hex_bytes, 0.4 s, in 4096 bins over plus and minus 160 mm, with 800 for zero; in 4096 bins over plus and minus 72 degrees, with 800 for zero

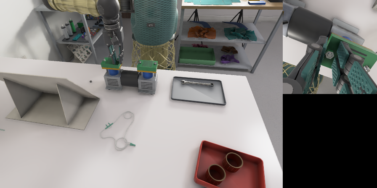R -139 427 678, 0 100 -1, -100 0 8, 20. Base. Camera 603, -4 71 71, 100 5 0

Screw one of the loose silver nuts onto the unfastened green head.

8048028048027FF7F7FD2800800800
